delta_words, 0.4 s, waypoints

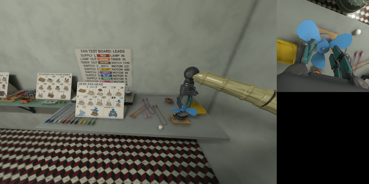R 338 394 576, 0 100 0, -100 0 5, 56. Base. Camera 556, 0 46 89, 100 0 0

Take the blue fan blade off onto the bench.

R left 1 down 14 near 2 tipaway 0 B500500500
